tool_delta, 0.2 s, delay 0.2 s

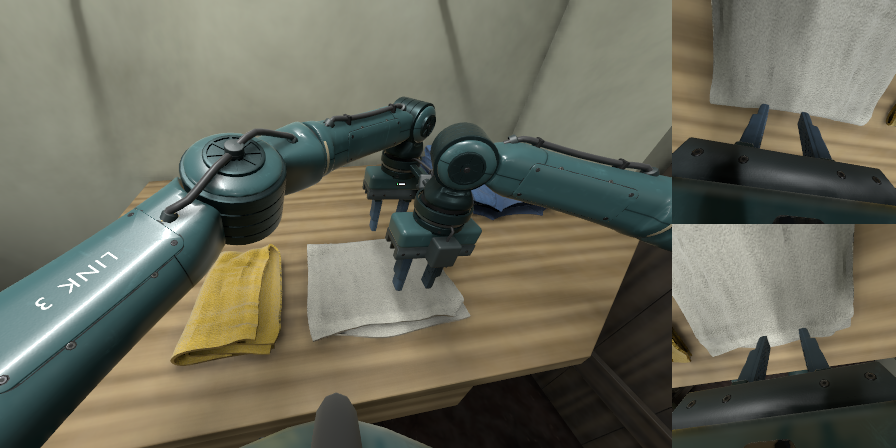R 124 322 265, -7 100 -1, 99 7 14, 40. L 103 327 418, -8 100 -2, -99 -8 -13, 40. Base. Head 0 38. Camera 1181, 0 62 79, 100 0 0

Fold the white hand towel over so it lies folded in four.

R500500500 L500500500 B506442510
